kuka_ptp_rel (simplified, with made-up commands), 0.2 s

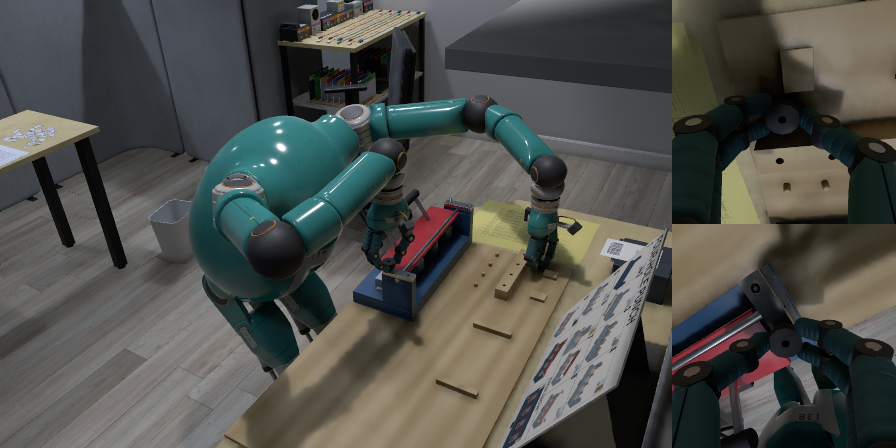R joints 120 67 -64 125 111 -97 -155, 385 -124 146, 0 0 -100, -46 -89 0, 18, tips 0 -19 145, 12 16 146, -12 18 146. L joints 116 55 -84 76 -82 84 -53, 613 173 28, 1 0 -100, -17 -99 0, 21, tips 0 20 145, 12 -18 147, -12 -18 146. Torso joints 372. Base. Camera 886 -1003 852, -50 70 -52, 84 54 -7

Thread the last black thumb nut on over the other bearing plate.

R: GRIP(3.6)
L: PTP_REL {A1 -0.01, A2 0.03, A3 0.03, A4 0.05, A5 -0.01, A6 0.02, A7 0.02}
L: GRIP(4.8)
L: SET_thumb({thumb_x 0.0, thumb_y -2.7, thumb_z -1.2})
L: SET_index({index_x 0.0, index_y 1.5, index_z -0.8})
L: SET_middle({middle_x 0.0, middle_y 2.0, middle_z -0.3})
